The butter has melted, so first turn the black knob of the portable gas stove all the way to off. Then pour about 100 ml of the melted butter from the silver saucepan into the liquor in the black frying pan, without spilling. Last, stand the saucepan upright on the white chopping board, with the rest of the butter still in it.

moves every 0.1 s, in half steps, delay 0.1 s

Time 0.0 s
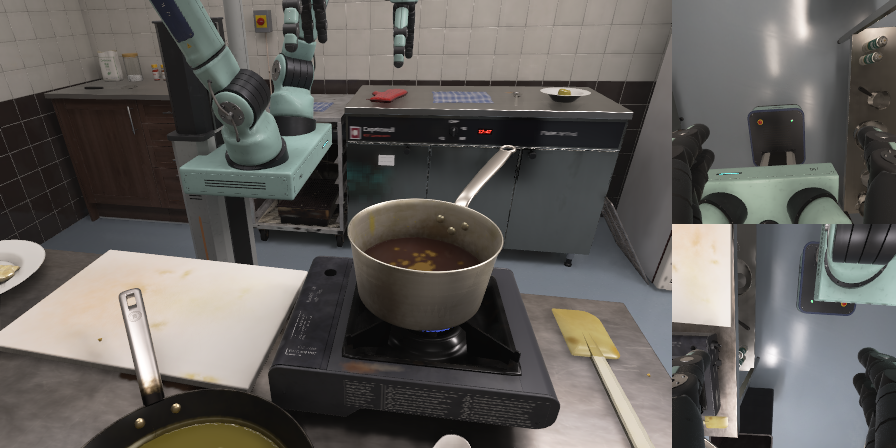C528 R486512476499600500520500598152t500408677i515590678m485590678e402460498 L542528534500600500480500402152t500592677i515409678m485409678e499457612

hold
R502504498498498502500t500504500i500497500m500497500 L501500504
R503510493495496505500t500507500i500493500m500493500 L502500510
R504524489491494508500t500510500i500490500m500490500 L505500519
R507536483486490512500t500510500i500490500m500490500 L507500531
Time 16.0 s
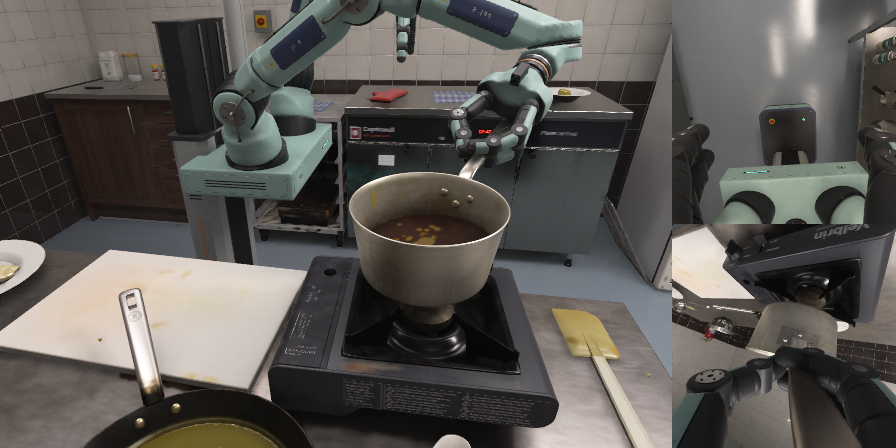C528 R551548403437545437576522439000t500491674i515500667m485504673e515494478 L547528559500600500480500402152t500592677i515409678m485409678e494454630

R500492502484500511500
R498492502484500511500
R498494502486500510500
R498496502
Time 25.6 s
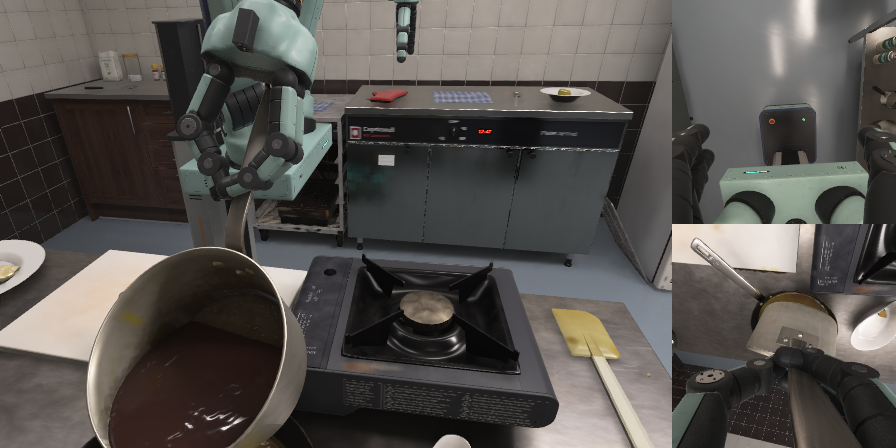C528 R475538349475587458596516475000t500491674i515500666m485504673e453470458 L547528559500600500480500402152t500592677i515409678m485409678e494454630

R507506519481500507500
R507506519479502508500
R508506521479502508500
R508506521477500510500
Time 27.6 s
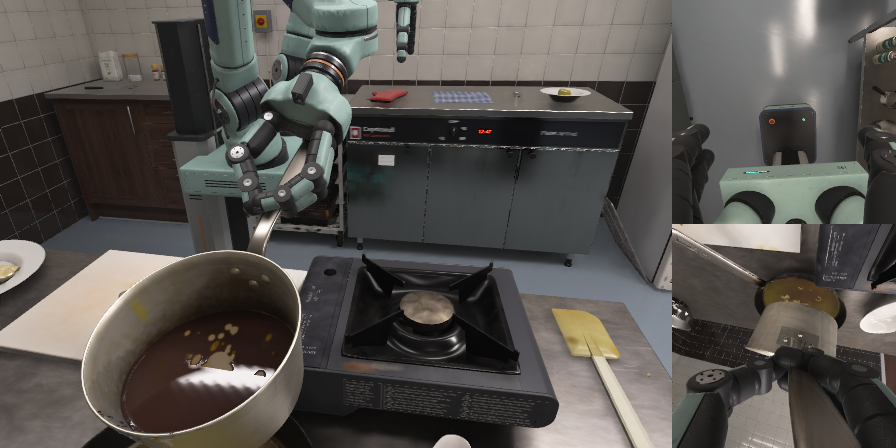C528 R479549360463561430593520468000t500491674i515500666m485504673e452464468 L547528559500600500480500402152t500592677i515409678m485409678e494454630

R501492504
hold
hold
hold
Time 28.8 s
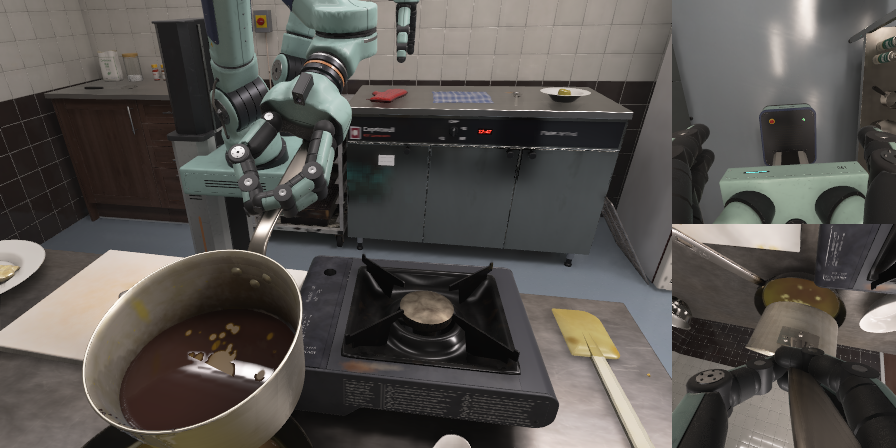C528 R479549361463560429593520468000t500491674i515500667m485504673e452464468 L547528559500600500480500402152t500592677i515409678m485409678e494454630

R501496542481504507500
R501498557479506508500
R501502571477508510500
R499502583477510510500
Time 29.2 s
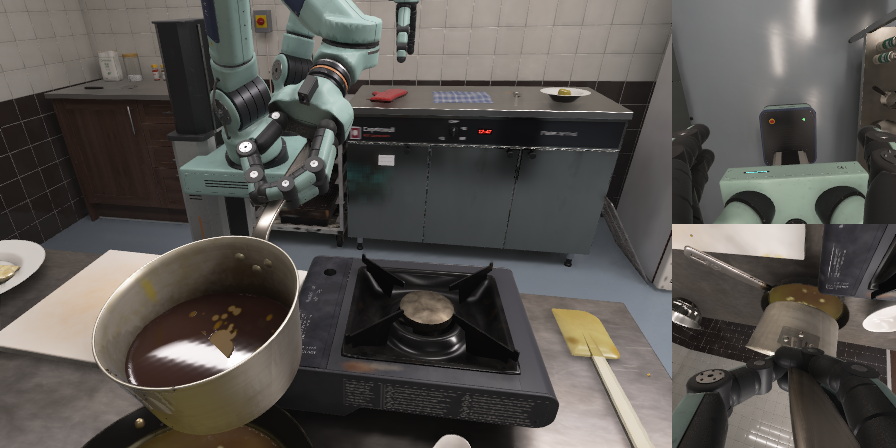C528 R479550370459555427591520464000t500491674i515500667m485504673e451462470 L547528559500600500480500402152t500592677i515409678m485409678e494454630

R499504591479512509500
R497504594481512509500
R496506596482514511500
R496508596482514511500
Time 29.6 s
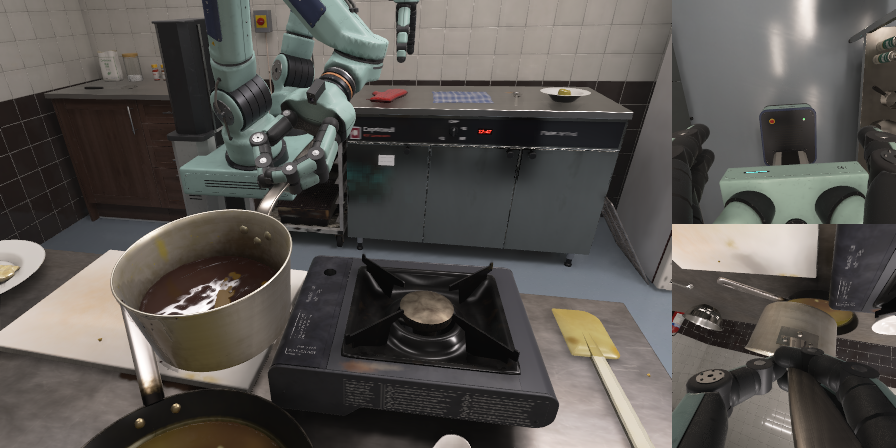C528 R479551389453548426588520456000t500491674i515500666m485504673e451461473 L547528559500600500480500402152t500592677i515409678m485409678e494454630

R496512596483514509500
R495512594485514509500
R491514593486514510500
R492518586486514510500
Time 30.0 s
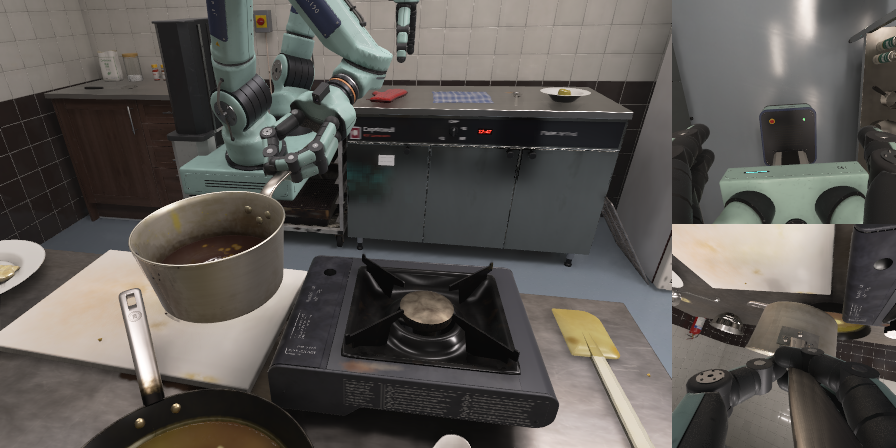C528 R477554409445544429583520448000t500491674i515500666m485504673e454460475 L547528559500600500480500402152t500592677i515409678m485409678e494454630

R493522580487514508500
R493528570489512508500
R494536560489510508500
R493544546489508510500
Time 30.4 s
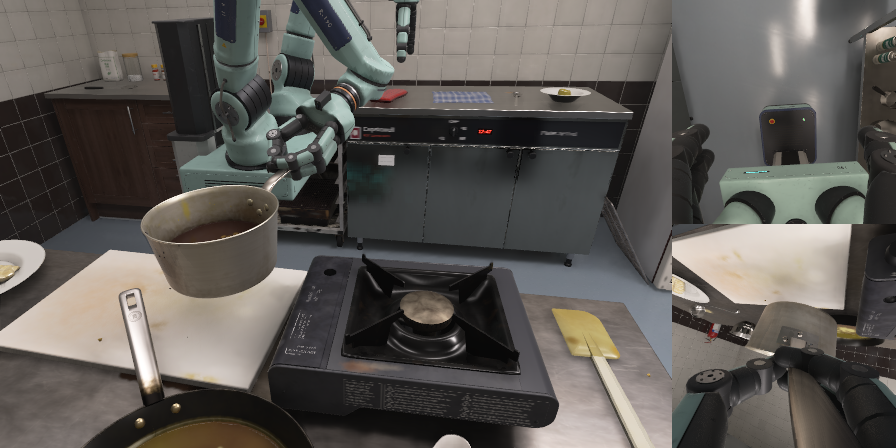C528 R476560425440542432579519442000t500491674i515500666m485504673e460461474 L547528559500600500480500402152t500592677i515409678m485409678e494454630

R495550531
R497554519491504508500
R498554512
R497550509
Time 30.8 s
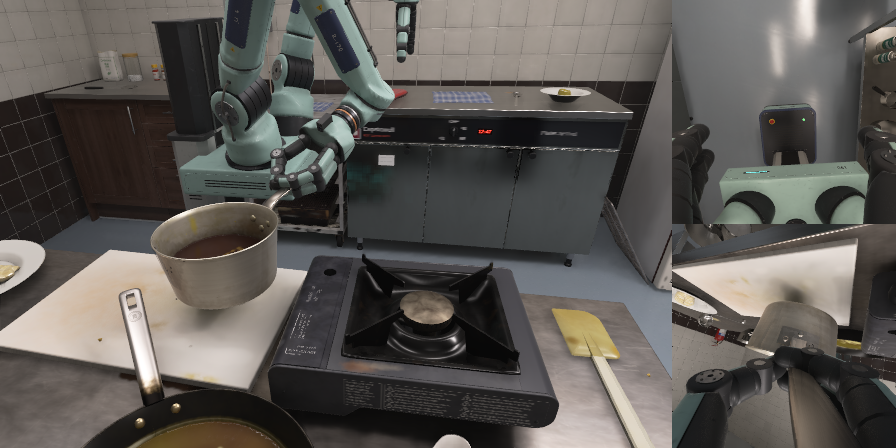C528 R475572430437541434577520439000t500491674i515500666m485504673e471467470 L547528559500600500480500402152t500592677i515409678m485409678e494454630

R497544505
R496534503
R498524502
R498514502
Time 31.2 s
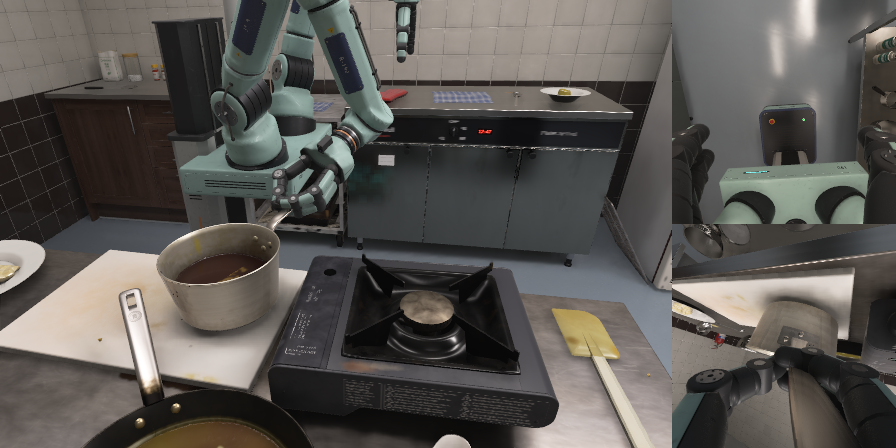C528 R475582430437542434577520439000t500491674i515500666m485504673e479473466 L547528559500600500480500402152t500592677i515409678m485409678e494454630

R500506502
R500500502
hold
R498498502491500508500
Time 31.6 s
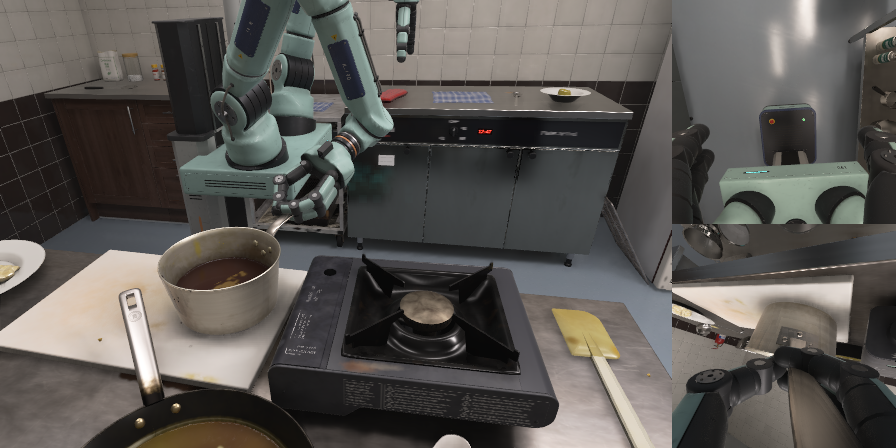C528 R475584431437541434577520439000t500491674i515499666m485504673e482475465 L547528559500600500480500402152t500592677i515409678m485409678e494454630

hold
hold
hold
R498500500502502502500t500490502i500518511m500514505
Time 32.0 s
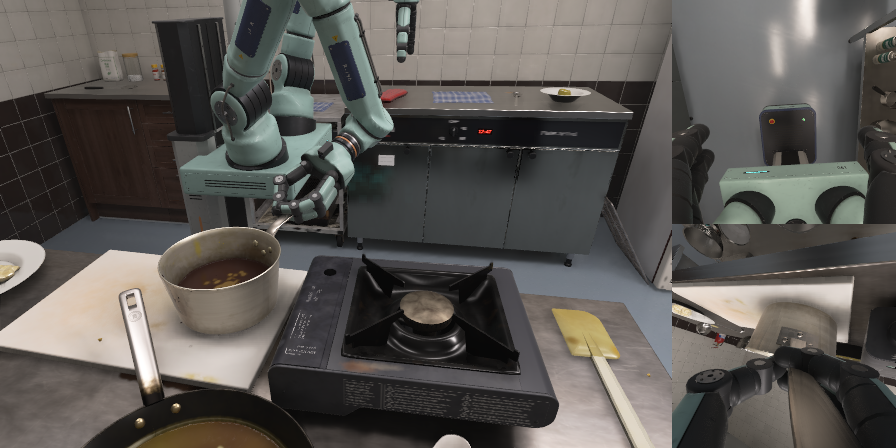C528 R475584431437541434577520439000t500491674i515499666m485504673e482475465 L547528559500600500480500402152t500592677i515409678m485409678e494454630

Rt500486502i500526513m500517505
R500500500496500503500t500484502i500535513m500519504
Rt500486501i500528506m500515501
R502502500498500500500t500488500i500512500m500513500
